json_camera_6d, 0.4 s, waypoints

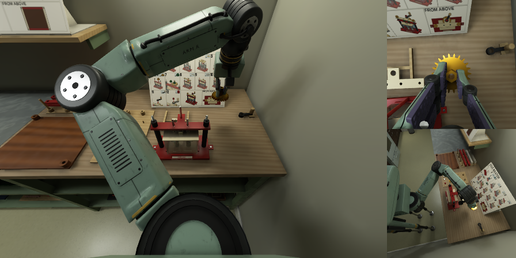R 112 -155 515, 3 37 93, 100 5 -5, 14. Base. Head 0 48. Camera 474, 0 -67 -74
{"arm": {"position": [0.112, -0.155, 0.515], "rotation": [0.066, -0.929, 0.364, 0.997, 0.050, -0.051], "gripper": 0.014}, "base": [0.000, 0.000, 0.000], "head": [-0.001, 0.839]}

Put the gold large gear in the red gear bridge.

{"arm": {"position": [-0.019, -0.127, 0.417], "rotation": [0.001, -0.927, 0.375, 1.000, 0.000, -0.003], "gripper": 0.000}, "base": [0.000, 0.000, 0.000], "head": [0.000, 0.839]}
